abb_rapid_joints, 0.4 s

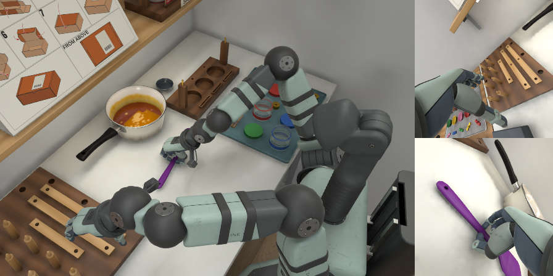R joints 146 25 39 118 48 3 -2, 506 -168 -1, -1 -1 -100, 100 -9 -1, 5, tips 15 26 90, 15 50 91, 6 37 54, -9 35 49. L joints 168 -14 -34 86 -49 -43 23, 513 231 250, 0 0 -100, -100 0 0, 81, tips 13 10 103, 18 -89 104, 3 -89 105, -11 -90 102. Torso joints 555. Base. Camera 225 520 971, 16 -64 -76, -96 -28 3
T_ROB_R: MoveAbsJ [145.9,24.8,39.0,118.5,47.9,2.7,-1.7], vmax, fine, tool0;
T_ROB_R: g_MoveTo 4.9;
T_ROB_R: Set_thumb [14.5,26.1,90.3];
T_ROB_R: Set_index [15.1,50.2,91.3];
T_ROB_R: Set_middle [5.5,36.9,54.4];
T_ROB_R: Set_ring [-8.7,34.9,48.9];
T_ROB_L: MoveAbsJ [168.3,-14.4,-34.2,85.7,-49.3,-42.6,23.1], vmax, fine, tool0;
T_ROB_L: g_MoveTo 80.6;
T_ROB_L: Set_thumb [12.6,10.3,103.3];
T_ROB_L: Set_index [17.7,-89.0,104.3];
T_ROB_L: Set_middle [3.4,-89.5,105.3];
T_ROB_L: Set_ring [-10.5,-90.1,102.1];
Set_torso [555.3];
Set_base [0.0,0.0,0.0];

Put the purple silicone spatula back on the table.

T_ROB_R: MoveAbsJ [147.5,24.9,39.4,117.7,48.4,0.4,-2.3], vmax, fine, tool0;
T_ROB_R: g_MoveTo 0.0;
T_ROB_R: Set_thumb [14.8,29.6,89.0];
T_ROB_R: Set_index [15.9,47.7,89.8];
T_ROB_R: Set_middle [5.5,36.9,54.3];
T_ROB_R: Set_ring [-8.7,34.9,48.8];
Set_base [0.0,-0.1,0.0];
